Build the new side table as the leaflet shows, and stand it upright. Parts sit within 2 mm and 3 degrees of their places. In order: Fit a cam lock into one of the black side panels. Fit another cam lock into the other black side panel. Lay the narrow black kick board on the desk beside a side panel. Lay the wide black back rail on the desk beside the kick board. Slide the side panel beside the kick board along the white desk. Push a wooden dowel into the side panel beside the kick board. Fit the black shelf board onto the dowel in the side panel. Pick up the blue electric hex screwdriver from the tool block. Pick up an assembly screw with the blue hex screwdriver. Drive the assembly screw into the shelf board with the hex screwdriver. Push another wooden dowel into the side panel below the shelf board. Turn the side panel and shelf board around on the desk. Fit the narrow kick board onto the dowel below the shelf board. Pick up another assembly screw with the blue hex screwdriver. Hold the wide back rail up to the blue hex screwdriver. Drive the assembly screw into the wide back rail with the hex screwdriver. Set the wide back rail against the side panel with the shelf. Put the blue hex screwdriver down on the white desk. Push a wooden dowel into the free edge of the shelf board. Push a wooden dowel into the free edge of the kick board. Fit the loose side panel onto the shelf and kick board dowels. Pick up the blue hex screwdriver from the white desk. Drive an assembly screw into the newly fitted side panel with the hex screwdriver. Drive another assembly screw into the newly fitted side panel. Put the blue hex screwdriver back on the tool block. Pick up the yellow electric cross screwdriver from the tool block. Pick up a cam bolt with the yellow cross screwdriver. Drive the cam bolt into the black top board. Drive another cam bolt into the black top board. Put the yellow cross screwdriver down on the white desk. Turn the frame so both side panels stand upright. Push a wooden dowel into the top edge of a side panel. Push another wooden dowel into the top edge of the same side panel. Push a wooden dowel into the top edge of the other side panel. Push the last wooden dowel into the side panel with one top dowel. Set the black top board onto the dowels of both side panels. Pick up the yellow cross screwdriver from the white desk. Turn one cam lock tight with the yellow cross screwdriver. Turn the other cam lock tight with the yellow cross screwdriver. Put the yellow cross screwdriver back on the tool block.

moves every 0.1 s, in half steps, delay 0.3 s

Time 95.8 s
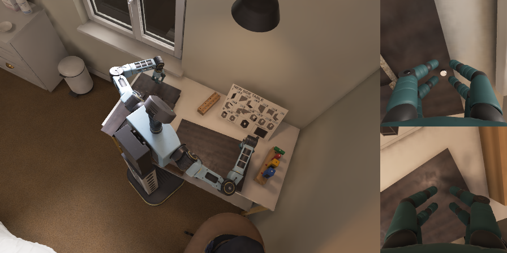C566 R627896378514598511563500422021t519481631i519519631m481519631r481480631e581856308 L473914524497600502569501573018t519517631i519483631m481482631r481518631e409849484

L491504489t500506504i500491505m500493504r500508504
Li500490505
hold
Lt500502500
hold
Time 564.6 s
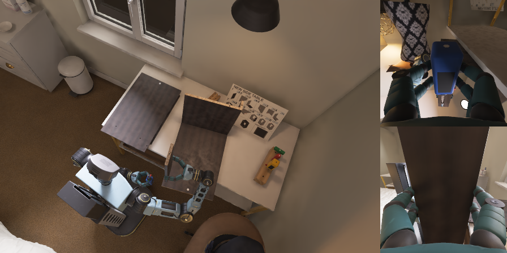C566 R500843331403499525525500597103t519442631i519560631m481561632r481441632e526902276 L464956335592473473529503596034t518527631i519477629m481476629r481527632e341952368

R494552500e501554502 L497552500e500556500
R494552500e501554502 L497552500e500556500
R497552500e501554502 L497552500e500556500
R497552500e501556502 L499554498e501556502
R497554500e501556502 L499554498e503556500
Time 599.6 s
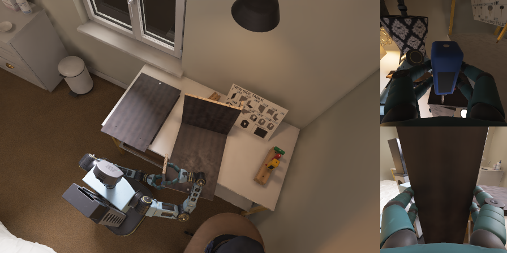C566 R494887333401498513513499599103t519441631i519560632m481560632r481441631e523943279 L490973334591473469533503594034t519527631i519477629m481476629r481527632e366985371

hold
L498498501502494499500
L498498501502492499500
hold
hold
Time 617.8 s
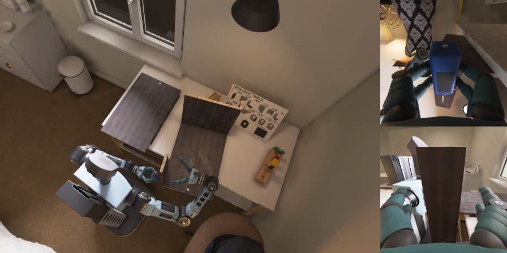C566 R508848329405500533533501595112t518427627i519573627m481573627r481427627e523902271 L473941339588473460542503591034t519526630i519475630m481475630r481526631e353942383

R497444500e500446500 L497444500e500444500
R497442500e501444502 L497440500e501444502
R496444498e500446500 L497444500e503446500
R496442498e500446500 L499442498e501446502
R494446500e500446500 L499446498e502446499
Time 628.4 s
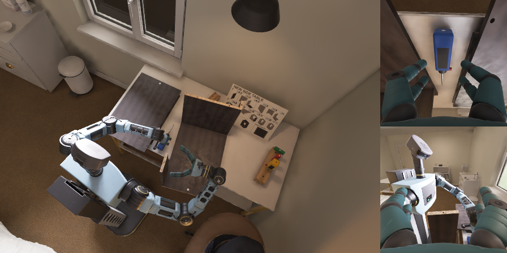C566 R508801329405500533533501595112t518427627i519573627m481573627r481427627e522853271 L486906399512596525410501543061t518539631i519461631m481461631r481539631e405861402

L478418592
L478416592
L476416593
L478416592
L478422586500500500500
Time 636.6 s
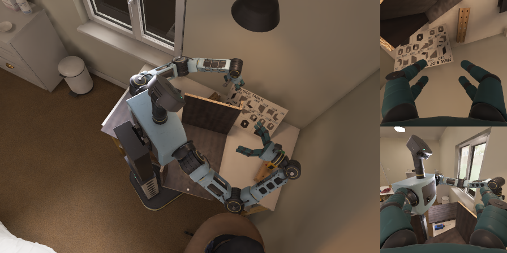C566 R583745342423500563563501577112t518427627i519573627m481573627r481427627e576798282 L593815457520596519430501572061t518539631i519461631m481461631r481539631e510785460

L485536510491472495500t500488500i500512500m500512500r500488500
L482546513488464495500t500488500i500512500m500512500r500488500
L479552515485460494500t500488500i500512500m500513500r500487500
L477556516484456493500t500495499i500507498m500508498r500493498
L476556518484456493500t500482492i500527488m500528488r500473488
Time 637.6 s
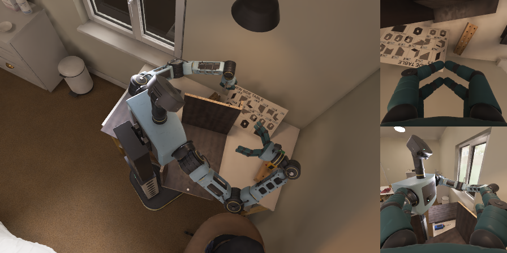C566 R583745342423500563563501577112t518427627i519573627m481573627r481427627e576798282 L588829460520597513409513540000t518509627i519493626m481494626r481507626e504795464

L477558516484454493500m500494502
L476558515484454493500
L476558515484454493500
L476558515484456493500
L477558516484456493500
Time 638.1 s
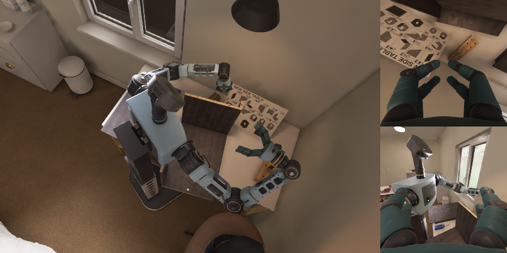C566 R583745342423500563563501577112t518427627i519573627m481573627r481427627e576798282 L584842464521597508402521503014t518516631i519486631m481485631r481515631e497804465

L477558516484456493500
L476558518484454493500
L474560516484454493500
L476560515484454493500
L476560515484454493500e471526496
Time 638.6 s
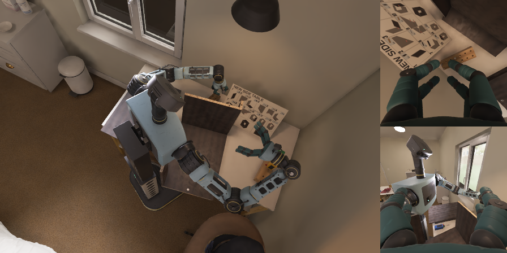C566 R583745342423500563563501577112t518427627i519573627m481573627r481427627e576798282 L580854467524597503408524470014t518516632i519485631m481484631r481515631e491812465

L476558515484454493500
L474558516484454493500
L476558515484454493500
L477558516484454493500
L477558516484454493500
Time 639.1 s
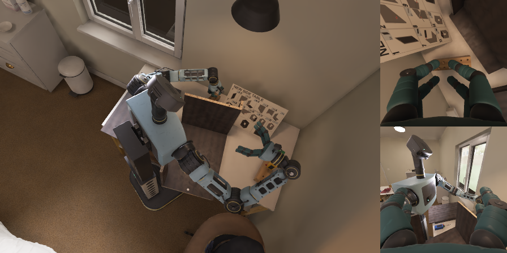C566 R583745342423500563563501577112t518427627i519573627m481573627r481427627e576798282 L575866470528596501424522439014t518516632i519485631m481484631r481515631e484818464

L476558515485454492500
L476558515486454493500
L476558515485454494500
L476560515484454493500
L476558515484454493500
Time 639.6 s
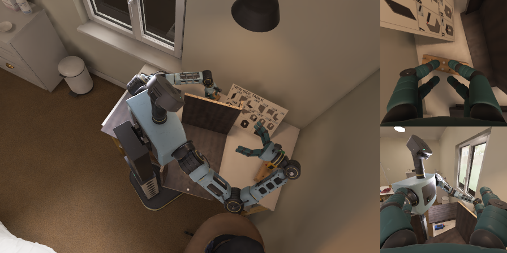C566 R583745342423500563563501577112t518427627i519573627m481573627r481427627e576798282 L571879473533595499449517415014t518516632i519485631m481484631r481515631e478823461

L476560515485454492500
L476558515485456492500
L478556514486458493500
L481550511488462495500
L488548510491470495500
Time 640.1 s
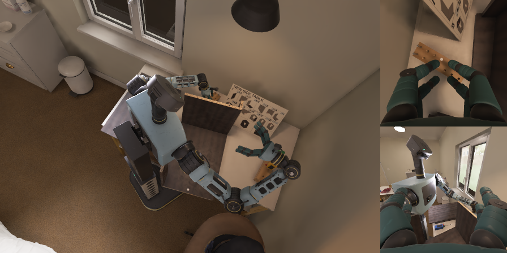C566 R583745342423500563563501577112t518427627i519573627m481573627r481427627e576798282 L567891476537593500480508402014t518516632i519485631m481484631r481515631e473828458

L495548507493480498500
L503548503
L507546502
L507534499
L502518499502500499500
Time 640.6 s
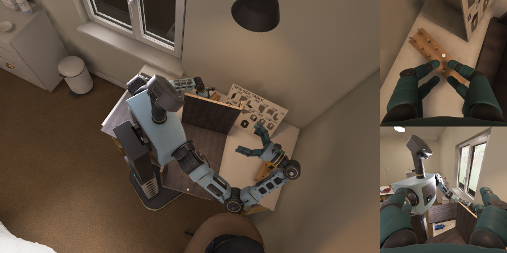C566 R583745342423500563563501577112t518427627i519573627m481573627r481427627e576798282 L565902478540592501503500400014t518516632i519485631m481484631r481515631e472831454

hold
hold
hold
hold
hold
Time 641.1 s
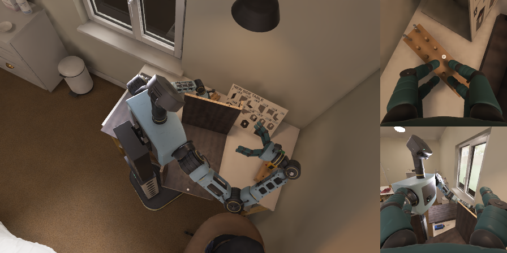C566 R583745342423500563563501577112t518427627i519573627m481573627r481427627e576798282 L566907478540592502503500400014t518516632i519485631m481484631r481515631e476831452

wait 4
L498500501
L501504502
L504508502
L506510500
L506512500499500498500
L506512498
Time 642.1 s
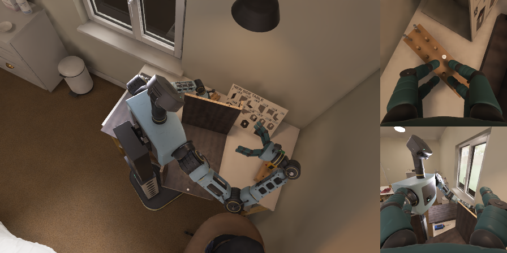C566 R583745342423500563563501577112t518427627i519573627m481573627r481427627e576798282 L566907478540592502503500400014t518516632i519485631m481484631r481515631e476831452

L504512499
L503512500
L500510500
L500510500
L497510500
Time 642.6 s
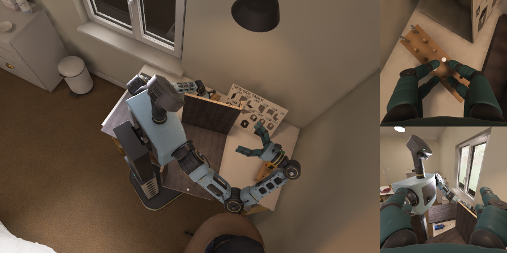C566 R583745342423500563563501577112t518427627i519573627m481573627r481427627e576798282 L568910478541591501503500400014t518516632i519485631m481484631r481515631e480831451

L497508500
L497508500
L497508500
L497498500
hold
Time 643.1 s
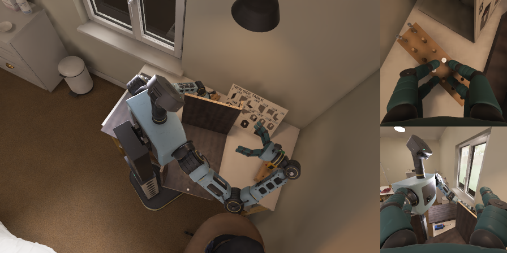C566 R583745342423500563563501577112t518427627i519573627m481573627r481427627e576798282 L568913478541591501503500400014t518516632i519485631m481484631r481515631e482830450

Lr500501500
hold
hold
hold
hold
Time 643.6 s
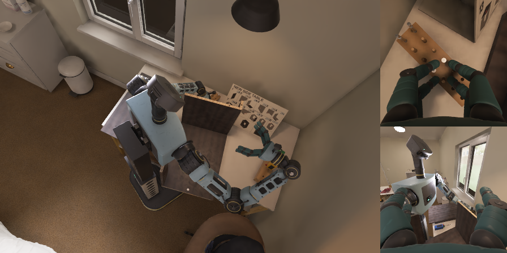C566 R583745342423500563563501577112t518427627i519573627m481573627r481427627e576798282 L568913478541591501503500400014t518516632i519485631m481484631r481515631e482830450

hold
hold
L498496501
hold
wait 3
Lt500494499i500504500m500505500r500495500
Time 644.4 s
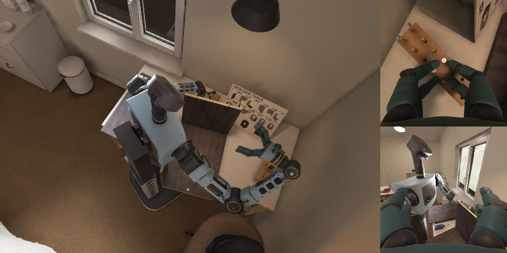C566 R583745342423500563563501577112t518427627i519573627m481573627r481427627e576798282 L569912478541591501503500400014t518516632i519485631m481484631r481516631e482830450

hold
Lt500494500i500504500m500505500r500495500
Lt500496500i500504500m500505500r500495500
Lt500496500i500504500m500505500r500495500
Lt500495500i500504500m500500499r500499500
Li500504500m500499499r500500499
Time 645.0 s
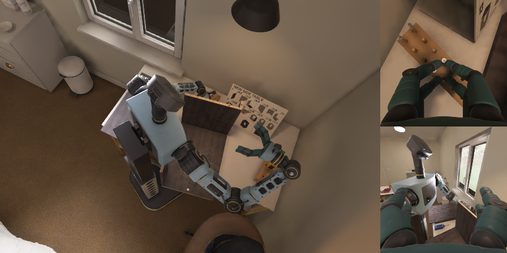C566 R583745342423500563563501577112t518427627i519573627m481573627r481427627e576798282 L569912478541591501503500400004t518509631i519489631m481489631r481511631e482830450

Lt500499500i500501500m500503499r500496499
L497496500t500498498i500504498m500508498r500492497
L497492500
L497486500i500504498
L496480501m500506498
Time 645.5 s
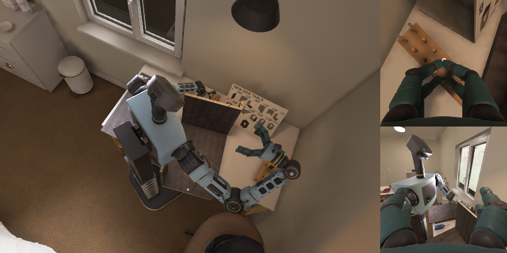C566 R583745342423500563563501577112t518427627i519573627m481573627r481427627e576798282 L569912478541591501503500400000t518506631i519492631m481489631r481510631e482830450

L497472500
L496468498
L497464500
L496464501r500497499
L497470500
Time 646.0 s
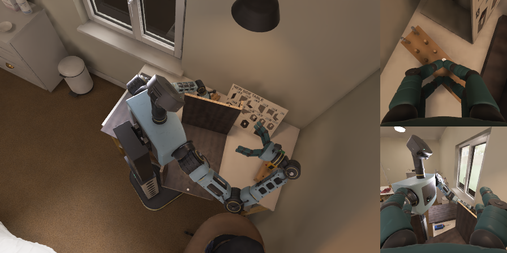C566 R583745342423500563563501577112t518427627i519573627m481573627r481427627e576798282 L568909478541591501503500400000t518506630i519493631m481493631r481506630e480830451

L497480500
hold
hold
hold
hold
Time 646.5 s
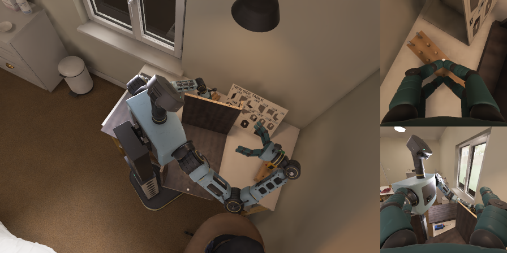C566 R583745342423500563563501577112t518427627i519573627m481573627r481427627e576798282 L568903478541591501503500400000t518506630i519493631m481493631r481506630e477831452

L497502500t500499500i500502499m500502499r500498499
L497506500t500503500i500498500m500498500r500502500
L497510500t500508500i500494500m500493500r500507500
L497514500t500509500i500492500m500492500r500509500
L497514500r500507501
L497514500
L497514500
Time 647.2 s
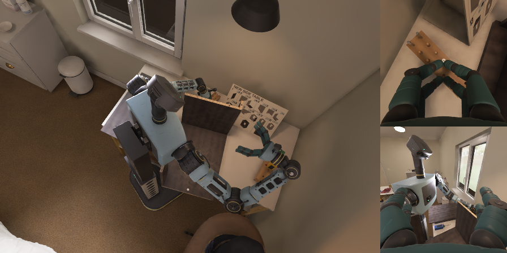C566 R583745342423500563563501577112t518427627i519573627m481573627r481427627e576798282 L568904478541591501503500400002t518509631i519491631m481491631r481509630e477831452

L497514500
L497514500
L497514500
L497514500
L497514500
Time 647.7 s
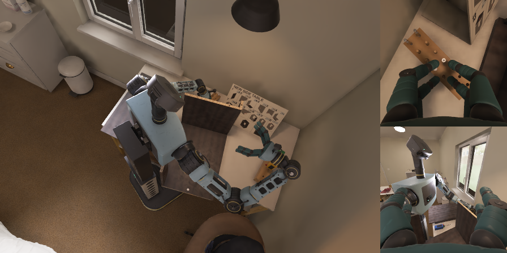C566 R583745342423500563563501577112t518427627i519573627m481573627r481427627e576798282 L568907478541591501503500400015t518516631i519484631m481485631r481515631e478831451

L497512500
L497510500500502500500
L497510500
L497508500
L497508500
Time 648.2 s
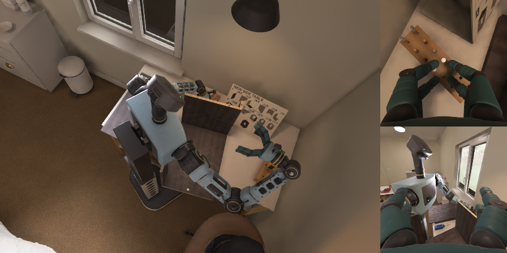C566 R583745342423500563563501577112t518427627i519573627m481573627r481427627e576798282 L568910478541591501503500400015t518516631i519484631m481485631r481515631e480831450

L497508500
L498508501
L497508500
L497506500
L497508500
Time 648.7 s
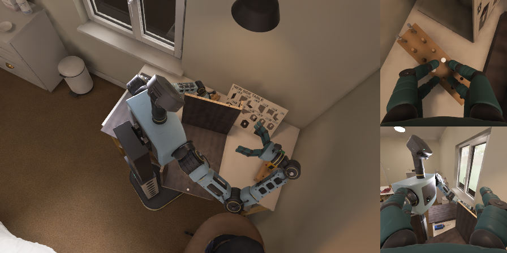C566 R583745342423500563563501577112t518427627i519573627m481573627r481427627e576798282 L568912478541591501502500400015t518516631i519484631m481485631r481515631e482830450

L498500501r500501500
hold
hold
L497498500m500500501
hold
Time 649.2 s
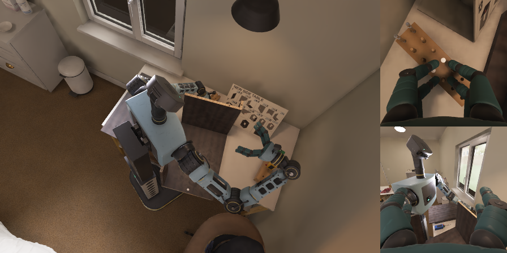C566 R583745341423500563563501577112t518427627i519573627m481573627r481427627e576798282 L568913478541591501502500400015t518516631i519484631m481484631r481515631e483830450

hold
hold
hold
hold
hold
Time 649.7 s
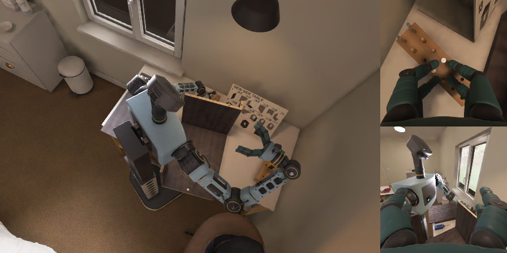C566 R583745342423500563563501577112t518427627i519573627m481573627r481427627e576798282 L568913478541591501502500400015t518516631i519484631m481485631r481516631e482830450

hold
hold
hold
hold
hold
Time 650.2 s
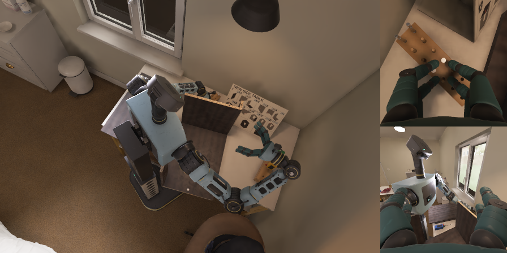C566 R583745342423500563563501577112t518427627i519573627m481573627r481427627e576798282 L568913478541591501502500400015t518516631i519484631m481485631r481516631e482830450

hold
hold
hold
hold
L496500501
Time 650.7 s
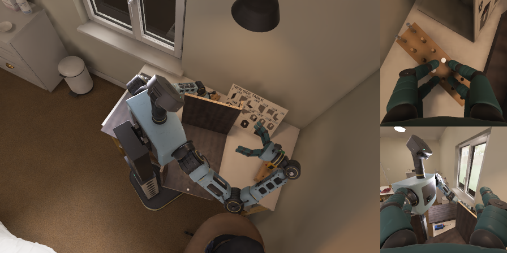C566 R583745342423500563563501577112t518427627i519573627m481573627r481427627e576798282 L568913478541591501502500400015t518516631i519484631m481485631r481516631e482830450

hold
L494500502
hold
Lm500499500
hold
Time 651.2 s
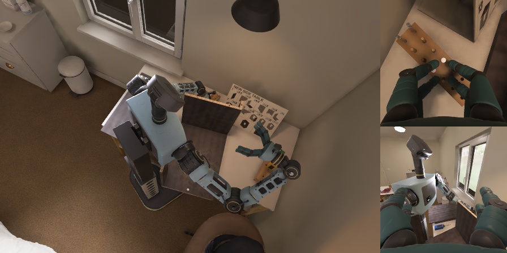C566 R583745342423500563563501577112t518427627i519573627m481573627r481427627e576798282 L568913478541591501502500400015t518516631i519484631m481485631r481516631e482830450

hold
L497498500t500497500i500503500m500503500r500497500
Lt500496500i500504500m500504500r500496500
Lt500496500m500505500r500496500
Lt500496500i500504500m500505500r500496500
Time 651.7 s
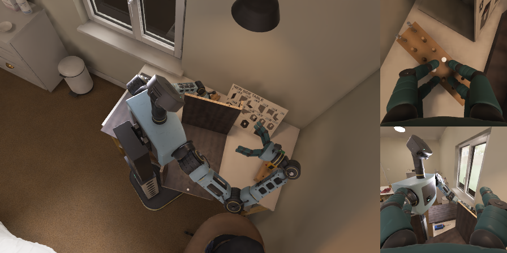C566 R583745342423500563563501577112t518427627i519573627m481573627r481427627e576798282 L568913478541591501502500400015t518516631i519484631m481485631r481516631e482830450

Lt500496500i500504500m500505500r500496500
Lt500496500i500504500m500501500r500500501
Lt500496501i500504501m500499500r500501500
Lt500496500i500504500r500500499
Lt500498500m500502499r500498499
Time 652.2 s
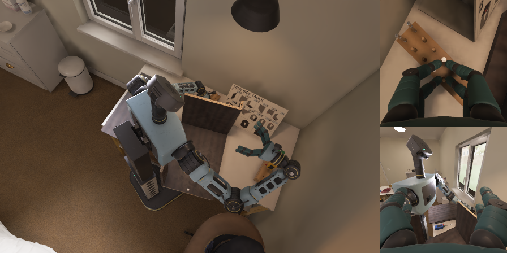C566 R583745342423500563563501577112t518427627i519573627m481573627r481427627e576798282 L568913478541591501502500400004t518510631i519489631m481490631r481511631e482830450

L498498501t500497498i500505497m500507497r500492497
Lt500498498i500504498m500507498r500493498
Li500504498
hold
hold
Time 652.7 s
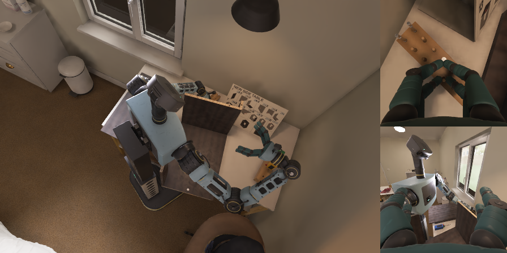C566 R583745342423500563563501577112t518427627i519573627m481573627r481427627e576798282 L568913478541591501502500400000t518506631i519493631m481490631r481511631e482830450

hold
hold
hold
hold
hold
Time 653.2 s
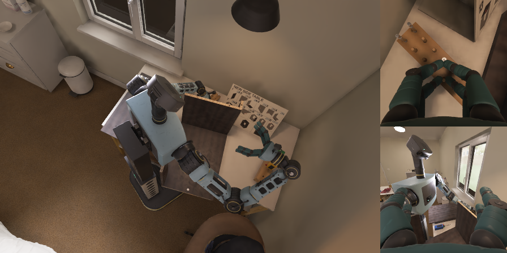C566 R583745342423500563563501577112t518427627i519573627m481573627r481427627e576798282 L568912478541591501502500400000t518506630i519493631m481491631r481511631e482830450

L497496500
L497494500
L497492500
L497490500
L497486500
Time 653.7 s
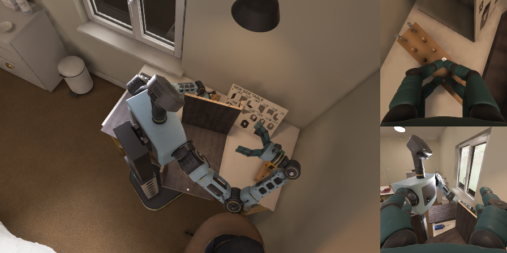C566 R583745342423500563563501577112t518427627i519573627m481573627r481427627e576798282 L568912478541591501502500400000t518506630i519493631m481491631r481511631e482830450

L497482500
L497480500
L497476500
L497474500
L497472500
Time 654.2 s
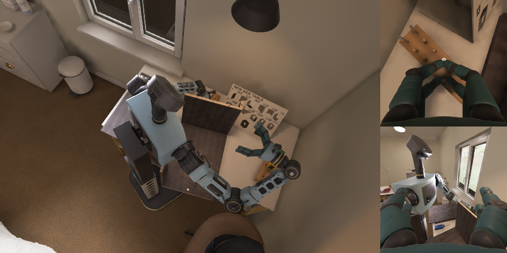C566 R583745342423500563563501577112t518427627i519573627m481573627r481427627e576798282 L568910478541591501502500400000t518506630i519493631m481491631r481511631e480830450

L497472500
L497474500
L497482500
hold
hold
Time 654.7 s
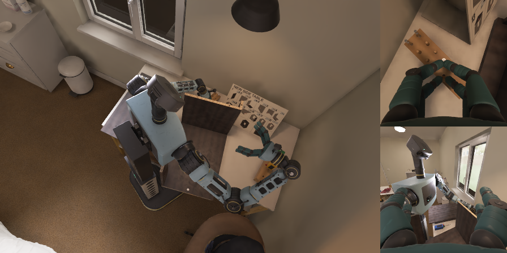C566 R583745342423500563563501577112t518427627i519573627m481573627r481427627e576798282 L568905478541591501503500400000t518506630i519493631m481491631r481511631e478831451

hold
L493474498
L489450493
L484418490
L480396485500498500500
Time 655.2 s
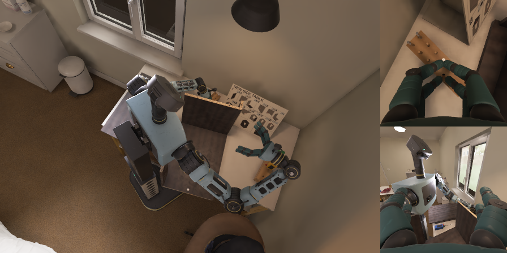C566 R583745342423500563563501577112t518427627i519573627m481573627r481427627e576798282 L568903478541591501502500400000t518506630i519493631m481491631r481511631e477831452

L476380484
L473370481
L474366478e472486529
L474366475
L474366472
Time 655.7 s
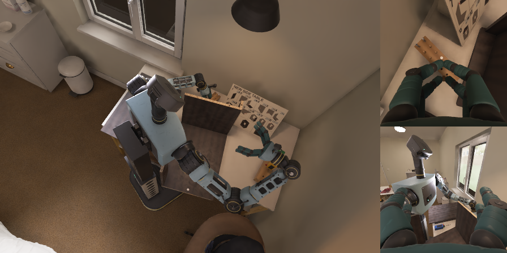C566 R583745342423500563563501577112t518427627i519573627m481573627r481427627e576798282 L565885475541591502503500400000t518506630i519493631m481491631r481511631e469832454

L473366471
L474366469
L476366468
L476366465
L476366462e536472524
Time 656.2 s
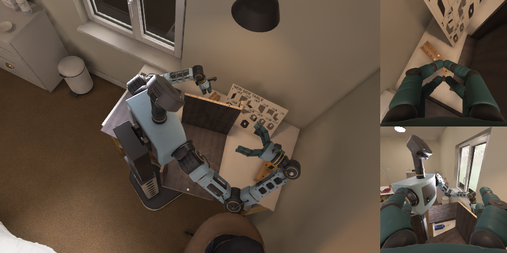C566 R583745342423500563563501577112t518427627i519573627m481573627r481427627e576798282 L560857470541591502504500400000t518506630i519493631m481491631r481511631e464829459

L477368460498498501500e536454540
L478368456e536432556
L479370453e536416564
L482370447e540404563
L484374440e546396555
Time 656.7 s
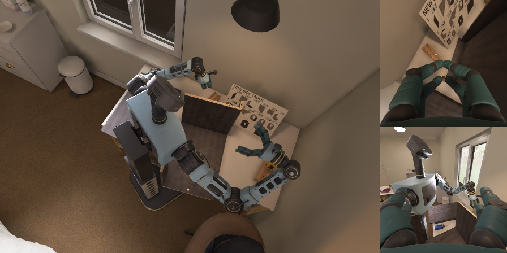C566 R583745342423500563563501577112t518427627i519573627m481573627r481427627e576798282 L556830462541591502504500400000t518506630i519493631m481491631r481511631e469824464

L487376435e553388544
L495382426498500501500e558386532
L503390417e564382520
L520408405497498500500e571382503
L539430397e575386490
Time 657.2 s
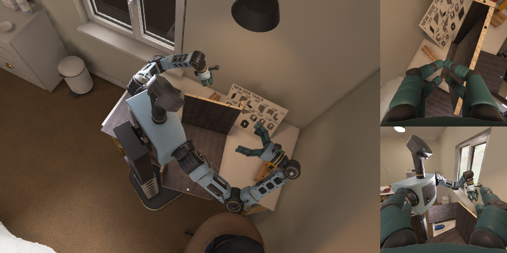C566 R583745342423500563563501577112t518427627i519573627m481573627r481427627e576798282 L553805451541591503505501400000t518506630i519493631m481491631r481511631e477805476

L561466399e573396475
L582498408e566410470
L597530426499498498500e566444458
L603552445
L601560462
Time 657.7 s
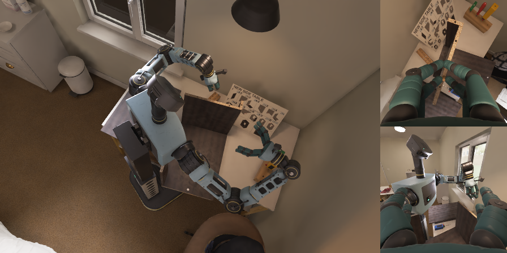C566 R583745342423500563563501577112t518427627i519573627m481573627r481427627e575798282 L560790432540592503506500400000t518506630i519493631m481491631r481511631e491782477

L593562474
L575558487
L556554492
L537550498
L526546499500500497500
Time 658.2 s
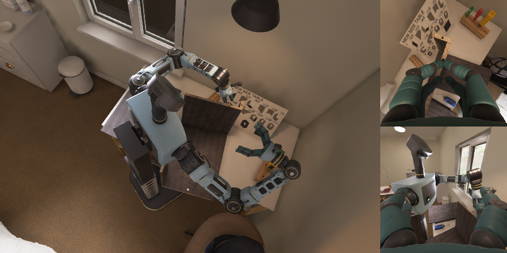C566 R583745342423500563563501577112t518427627i519573627m481573627r481427627e575797282 L581801422539592503507500400000t518506630i519493631m481491631r481511631e504777468

L514532501
hold
hold
hold
hold
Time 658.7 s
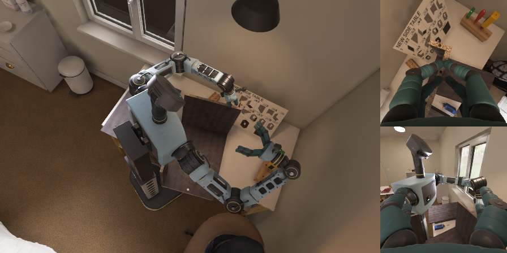C566 R583745342423500563563501577112t518427627i519573627m481573627r481427627e575797282 L588810421540592503507500400000t518506630i519493631m481491631r481511631e507781464

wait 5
L500506506
L503514510
L504520515
L503520513
L501518510
L498514504
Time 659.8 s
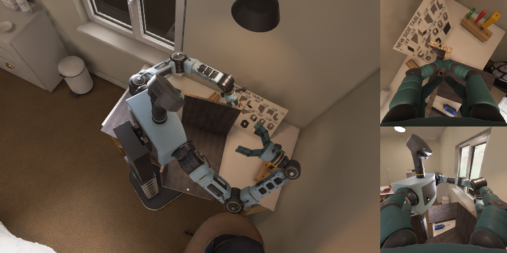C566 R583745342423500563563501577112t518427627i519573627m481573627r481427627e575797282 L589811422540591503507500400000t518506630i519493631m481491631r481511631e507782464

L498510501
L497506500
L497506500
hold
L496506501
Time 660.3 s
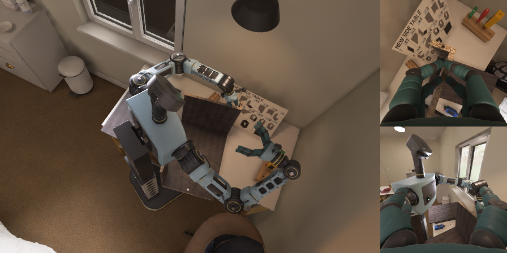C566 R583745342423500563563501577112t518427627i519573627m481573627r481427627e575797282 L590815423540591503507500400000t518506630i519493631m481491631r481511631e507784464

L496504501
L496504501i500503499
L496504501
L498506501
L498506501i500503498
